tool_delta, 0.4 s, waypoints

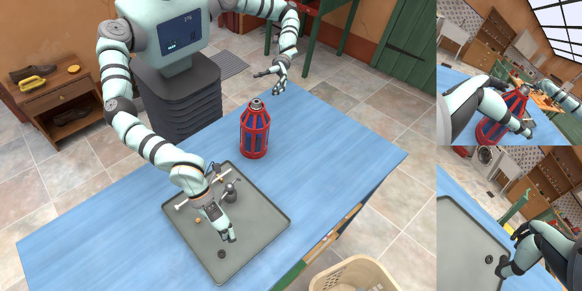R -29 697 275, 2 100 -3, 58 -4 -81, 23, tips 13 15 91, 13 64 91, 6 36 63. L 126 592 745, -83 9 -54, -55 0 84, 81, tips 13 10 103, 18 -89 104, 3 -90 105. Base. Camera 812, -4 78 63, 100 6 0

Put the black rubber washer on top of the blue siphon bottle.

R479517522498499505501t500500500i500500500m500500500 L500500500500500500500t500500500i500500500 B500500500
